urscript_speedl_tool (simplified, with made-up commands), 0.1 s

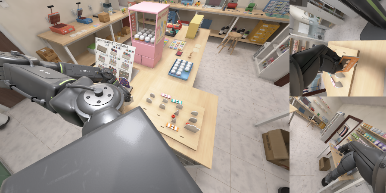R 550 161 -133, 32 92 21, 78 -38 50, 81, tips 13 -10 103, 18 89 104, 3 90 105, -11 90 102, -24 88 86. L -111 522 361, 37 90 23, -54 1 84, 0, tips 13 -31 104, 20 -44 106, 5 -44 106, -8 -35 50, -18 -34 46. Base. Head 57 54. Camera 1473, 0 80 59, 100 0 0

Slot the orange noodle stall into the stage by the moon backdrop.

right: speedl(in_tool([-0.003, -0.004, -0.003, 0.00, 0.00, 0.00]), a=5)
right: rq_move(0)
right: set_thumb([0.000, 0.000, 0.000])
right: set_index([0.000, 0.000, 0.000])
right: set_middle([0.000, 0.000, 0.000])
right: set_ring([0.000, 0.000, 0.000])
right: set_little([0.000, 0.000, 0.000])
left: speedl(in_tool([0.058, 0.122, -0.030, -0.48, -0.01, -1.13]), a=5)
left: rq_move(255)
left: set_thumb([0.000, 0.000, 0.000])
left: set_index([0.000, 0.000, 0.000])
left: set_middle([0.000, 0.000, 0.000])
left: set_ring([0.000, 0.000, 0.000])
left: set_little([0.000, 0.000, 0.000])
set_base([0.000, 0.000, 0.00])
set_head([0.00, 0.00])
